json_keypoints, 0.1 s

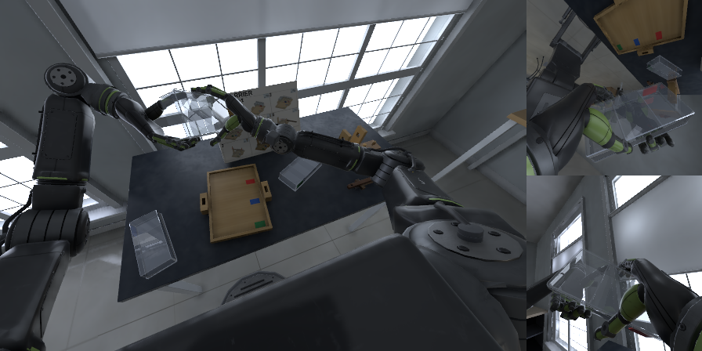R 522 -11 380, 24 95 -20, 63 1 78, 96, tips 15 -24 116, 21 110 121, 4 102 125, -13 109 120, -28 115 94. L 503 23 390, -5 -100 2, 61 -1 79, 91, tips 16 11 123, 20 -95 125, 4 -95 126, -12 -94 122, -29 -105 102. Base. Camera 94 -25 661, 56 -20 -81, -34 -94 0
{"right": {"points": [493.4, -124.9, 404.6, 485.5, -11.4, 335.1, 558.2, -10.3, 425.4], "thumb": [15.0, -24.3, 116.2], "index": [20.7, 110.4, 120.8], "middle": [4.0, 101.7, 125.2], "ring": [-12.7, 109.4, 120.1], "little": [-28.2, 115.4, 93.9]}, "left": {"points": [509.4, 142.9, 387.1, 537.0, 22.3, 433.7, 469.0, 23.8, 346.4], "thumb": [15.8, 11.2, 122.7], "index": [20.3, -94.5, 125.4], "middle": [3.8, -94.5, 125.8], "ring": [-12.3, -94.2, 122.0], "little": [-28.7, -105.4, 101.6]}, "base": [0.0, 0.0, 0.000]}

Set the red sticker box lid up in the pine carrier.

{"right": {"points": [493.3, -124.4, 403.8, 485.1, -10.9, 334.3, 558.0, -9.7, 424.5], "thumb": [15.5, -13.2, 120.5], "index": [20.7, 101.7, 124.0], "middle": [4.0, 94.4, 125.6], "ring": [-12.7, 107.4, 121.1], "little": [-28.2, 115.1, 94.2]}, "left": {"points": [509.6, 142.7, 387.5, 532.5, 22.5, 428.8, 474.1, 23.3, 353.3], "thumb": [12.1, -16.3, 125.7], "index": [20.2, -70.5, 125.3], "middle": [4.6, -81.6, 124.8], "ring": [-12.1, -89.1, 122.3], "little": [-29.0, -105.5, 101.5]}, "base": [-0.1, 0.0, 0.000]}
